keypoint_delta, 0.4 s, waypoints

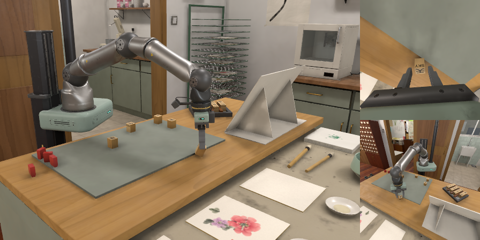R 82 419 1051, 6 100 -1, 4 0 100, 42. Base. Camera 468, 0 30 95, 100 -1 0

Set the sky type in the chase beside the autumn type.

R501505500500500500500500500 B500500500
